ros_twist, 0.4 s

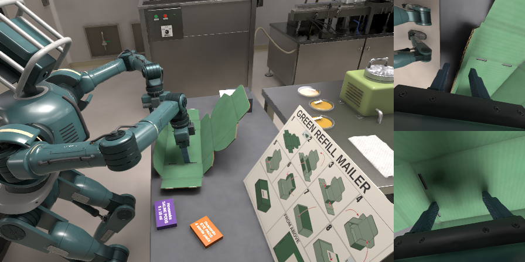R 504 -18 16, 11 0 -99, 2 100 0, 90. L 406 138 57, 5 -19 -98, 100 -2 5, 40. Base. Camera 522 -849 648, 2 84 -55, 100 -6 -5

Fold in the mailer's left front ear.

right_twist: {linear: {x: 0.000, y: 0.000, z: 0.000}, angular: {x: 0.00, y: 0.00, z: 0.00}}
right_gripper: {position: 0.090}
left_twist: {linear: {x: 0.034, y: 0.139, z: -0.001}, angular: {x: 0.00, y: -0.01, z: -0.05}}
left_gripper: {position: 0.040}
cmd_vel: {linear: {x: 0.000, y: 0.000}, angular: {z: 0.000}}
